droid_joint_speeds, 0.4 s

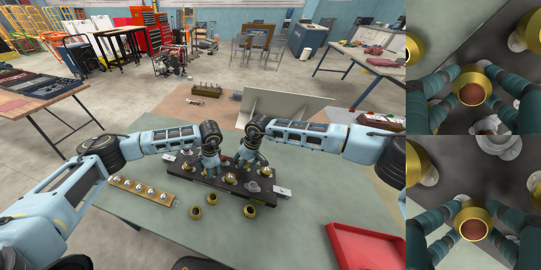R joints 97 30 -113 89 -83 71 114, 505 -124 906, 0 0 -100, -54 84 0, 26, tips 19 -21 130, 19 21 131, -19 22 131, -19 -20 131. L joints 72 22 -83 94 -107 92 108, 450 31 906, 0 0 -100, 80 60 0, 26, tips 19 20 131, 19 -22 131, -19 -23 131, -19 20 131. Torso joints 715. Base. Camera 136 11 1420, 72 10 -69, 14 -99 0

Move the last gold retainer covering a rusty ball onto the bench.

[0.15, 0.03, 0.11, -0.02, 0.13, 0.19, -0.07, 0.93, -0.001, 0.011, -0.002, 0.000, -0.016, -0.007, 0.000, -0.016, -0.009, 0.000, 0.018, -0.009, 0.14, 0.05, 0.13, 0.14, 0.16, 0.19, 0.07, 0.94, -0.001, -0.019, -0.008, 0.000, 0.026, -0.015, 0.000, 0.028, -0.014, 0.000, -0.031, -0.016, 0.000, 0.000, 0.000, 0.000]
